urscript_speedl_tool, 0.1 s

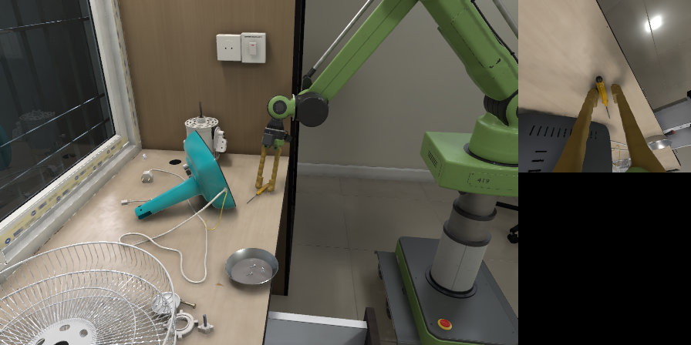R 18 586 1036, -17 94 -30, 87 0 -49, 26. Camera 606, 0 46 89, 100 0 0

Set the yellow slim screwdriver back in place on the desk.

speedl(in_tool([0.000, 0.000, 0.000, 0.00, 0.00, 0.00]), a=5)
rq_move(176)
